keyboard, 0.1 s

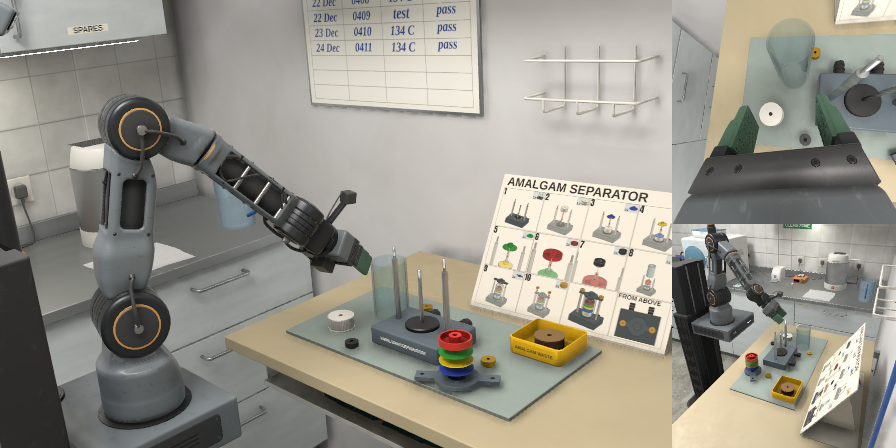R -21 519 1435, 42 67 61, 83 0 -56, 72. Base. Camera 690, -3 29 96, 100 9 0

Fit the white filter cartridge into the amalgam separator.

> a10 f18 w6 q1
